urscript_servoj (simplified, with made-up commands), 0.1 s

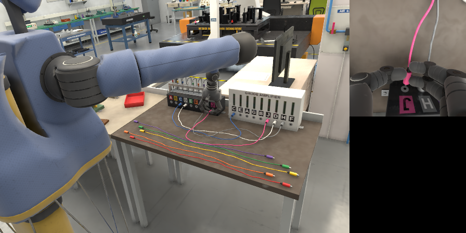R joints 91 35 -111 84 -60 5 43, 886 -206 40, 8 16 -98, -13 98 14, 3, tips 0 -13 158, 15 11 159, -15 13 160. Torso joints 789. Base. Camera -346 -898 779, 70 55 -47, 57 -81 -10
servoj([1.5889, 0.6092, -1.9300, 1.4660, -1.0526, 0.0824, 0.7530])
rq_move(250)
set_thumb([0.000, -0.013, 0.158])
set_index([0.015, 0.011, 0.159])
set_middle([-0.015, 0.013, 0.160])
set_torso([0.789])
set_base([0.000, 0.000, 0.0000])

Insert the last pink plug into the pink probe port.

servoj([1.5817, 0.5943, -1.9302, 1.4357, -1.0497, 0.0892, 0.7401])
rq_move(255)
set_thumb([0.000, 0.009, 0.142])
set_index([0.015, -0.007, 0.148])
set_middle([-0.015, -0.006, 0.147])
set_base([0.000, 0.000, -0.0004])
